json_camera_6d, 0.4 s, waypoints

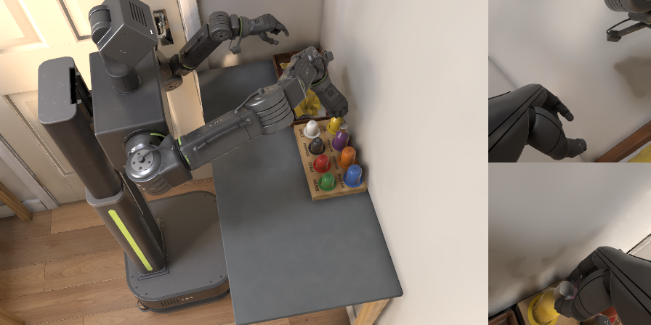R 285 -156 1478, 23 41 88, 63 63 -45, 11, tips 12 22 104, 13 55 106, 5 36 63, -8 34 55, -18 33 50. L 115 -392 1541, 65 30 70, -74 47 49, 17, tips 12 -19 105, 13 -61 106, 5 -36 62, -8 -34 55, -18 -33 50. Base. Camera 1311, -6 -52 -85
{"right": {"position": [0.285, -0.156, 1.478], "rotation": [0.739, -0.664, 0.113, 0.633, 0.627, -0.454], "gripper": 0.011, "thumb": [0.012, 0.022, 0.104], "index": [0.013, 0.055, 0.106], "middle": [0.005, 0.036, 0.063], "ring": [-0.008, 0.034, 0.055], "little": [-0.018, 0.033, 0.050]}, "left": {"position": [0.115, -0.392, 1.541], "rotation": [0.178, 0.834, -0.522, -0.736, 0.465, 0.492], "gripper": 0.017, "thumb": [0.012, -0.019, 0.105], "index": [0.013, -0.061, 0.106], "middle": [0.005, -0.036, 0.062], "ring": [-0.008, -0.034, 0.055], "little": [-0.018, -0.033, 0.050]}, "base": [0.000, 0.000, 0.000]}

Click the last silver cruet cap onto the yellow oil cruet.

{"right": {"position": [0.285, -0.156, 1.478], "rotation": [0.738, -0.665, 0.114, 0.635, 0.627, -0.452], "gripper": 0.000, "thumb": [0.013, 0.036, 0.101], "index": [0.015, 0.042, 0.101], "middle": [0.005, 0.036, 0.060], "ring": [-0.008, 0.034, 0.052], "little": [-0.017, 0.033, 0.048]}, "left": {"position": [0.115, -0.392, 1.541], "rotation": [0.179, 0.835, -0.520, -0.736, 0.464, 0.493], "gripper": 0.017, "thumb": [0.012, -0.019, 0.105], "index": [0.012, -0.062, 0.106], "middle": [0.006, -0.036, 0.061], "ring": [-0.009, -0.034, 0.055], "little": [-0.018, -0.033, 0.049]}, "base": [0.000, 0.001, 0.000]}
